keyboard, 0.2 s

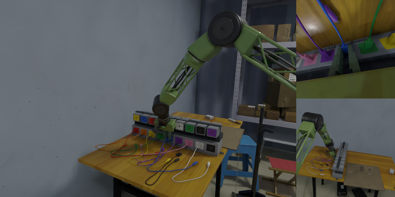R 124 434 1071, 22 91 34, -84 0 54, 16. Base. Camera 472, 0 18 98, 100 -1 0

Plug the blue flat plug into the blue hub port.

> a3 s5 x7 B 0 0 -0.1
